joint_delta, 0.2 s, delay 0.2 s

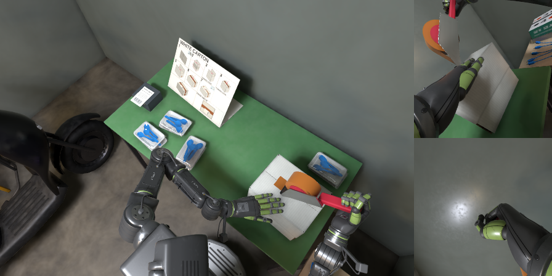R joints 23 22 -4 120 16 -21 147, 541 -214 498, 40 55 74, 90 -37 -22, 0, tips 36 66 101, 21 42 64, 6 40 64, -10 37 61, -22 34 60. L joints 53 36 -84 135 4 -64 63, 372 -26 168, 33 -27 -91, -68 60 -42, 34, tips 57 -104 74, 26 -147 92, 3 -157 97, -18 -148 93, -40 -125 83. Torso joints 450. Base. Camera 110 -99 1311, 29 36 -89, 68 -73 -7

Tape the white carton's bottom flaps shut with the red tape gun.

R450618551439610614522500t497505497i500504493m500502495r500505488l499505485 L504496496489522497495484t499500500i501506507m502506507r500503504l500501502 B500500500
